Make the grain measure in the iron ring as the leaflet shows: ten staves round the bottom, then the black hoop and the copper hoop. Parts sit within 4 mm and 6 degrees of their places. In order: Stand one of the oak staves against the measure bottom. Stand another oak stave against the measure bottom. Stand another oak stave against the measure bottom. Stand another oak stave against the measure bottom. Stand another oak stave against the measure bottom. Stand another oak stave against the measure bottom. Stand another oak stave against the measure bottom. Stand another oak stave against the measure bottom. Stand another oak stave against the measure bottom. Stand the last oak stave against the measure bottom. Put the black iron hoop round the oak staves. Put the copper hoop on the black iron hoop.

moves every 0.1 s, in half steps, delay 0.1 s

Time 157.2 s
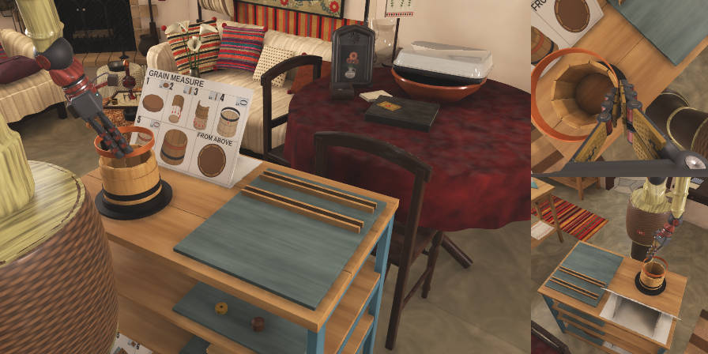C531 R409641520538592510528499404002e385478477

R500496496
Re501496518
hold
hold
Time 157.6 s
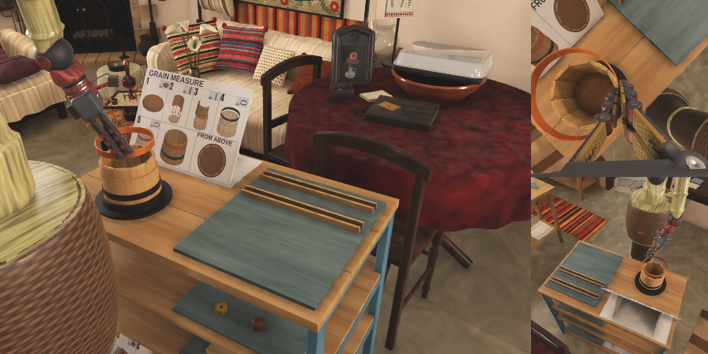C531 R409641520538592510528499404002e385478478

hold
R502496496502500502500
hold
R500506496e499512518
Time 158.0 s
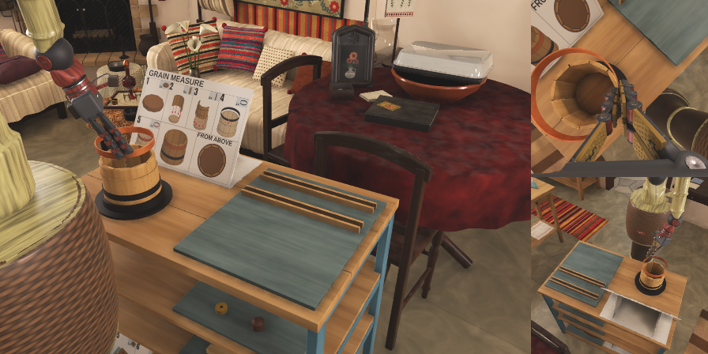C531 R409641520537592510528499404002e385478478

R498518496e497522526
R498528496e495528530
R498532496
R500526496502500500500
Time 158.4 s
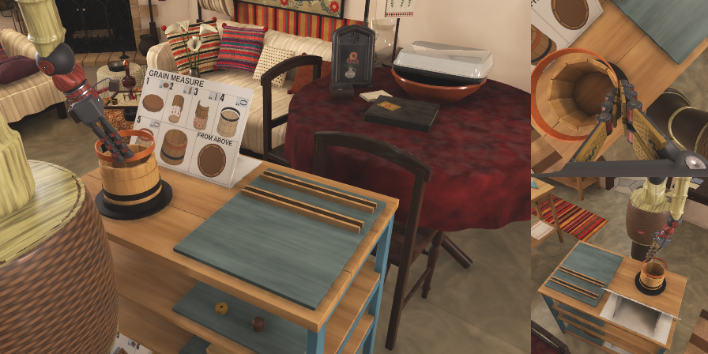C531 R409645520537592510528499404002e385481482

R500522496
R500514496
R500508496
hold
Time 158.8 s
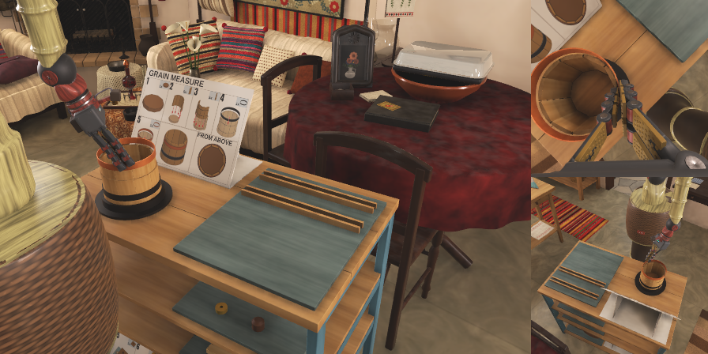C531 R409651520537592510528499404002e384485485

hold
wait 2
R502496496
R504496494
hold
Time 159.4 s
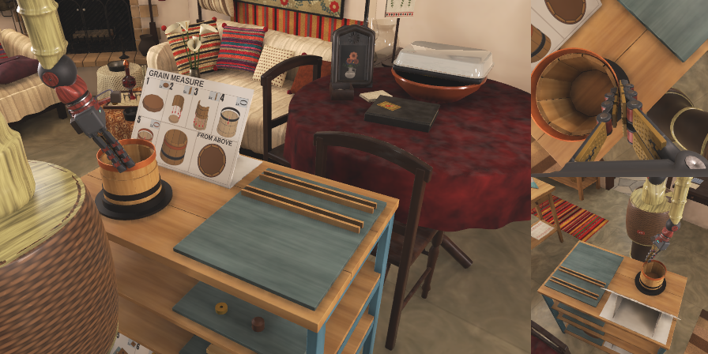C531 R409651520537592510528499404002e384485485

hold
hold
R502498498500500500510
R502498498500500500507
hold
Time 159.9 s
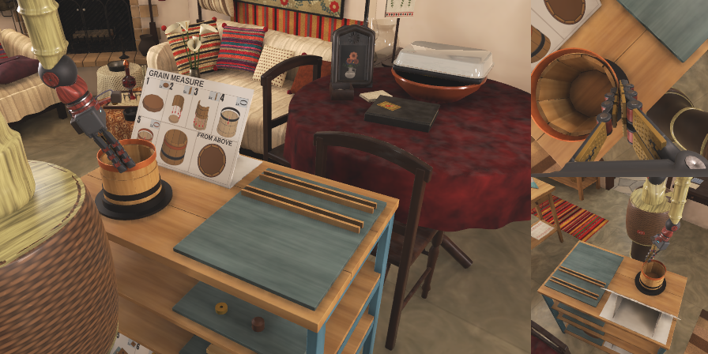C531 R409651519537592510528499404002e385485485

R500496496
hold
hold
hold
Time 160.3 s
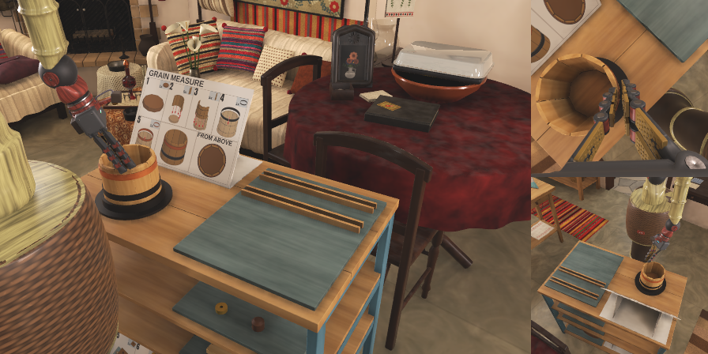C531 R409651519537592510528499404012e385485485

hold
R502490498
R502472496
R506446490500500500531
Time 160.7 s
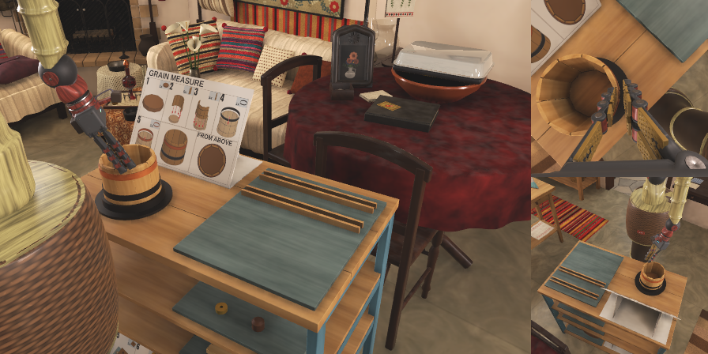C531 R409650519537592510528499404013e385485485

R517420475
R534418454
R551436432
R562460417
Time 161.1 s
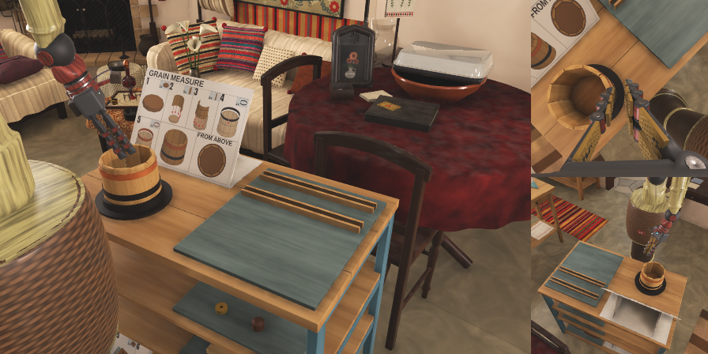C531 R413636514537592511529500404020e387474474

R568472411
R566478415
R559482423
R545486438
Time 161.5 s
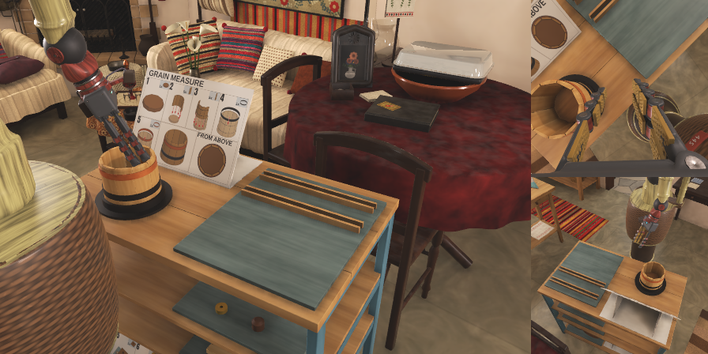C531 R426631497536593511529500404044e395467460

R530488457
R517492475
R508496490
hold
